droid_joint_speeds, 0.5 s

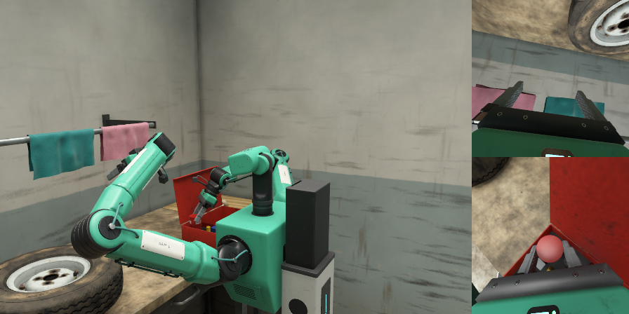R joints 134 52 -109 133 -77 55 32, 448 -108 111, 36 43 -83, 77 -64 0, 49. L joints 151 59 -91 122 -90 90 -117, 456 261 384, 87 0 -50, -1 100 -1, 110. Torso joints 450. Base. Camera -547 1106 656, 53 -83 -17, -84 -54 -2

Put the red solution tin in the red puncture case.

[-0.06, -0.03, -0.06, 0.03, -0.14, -0.07, 0.07, 0.57, 0.00, 0.00, 0.00, 0.00, 0.00, 0.00, 0.00, 0.00, -0.001, 0.000, 0.000, 0.000]
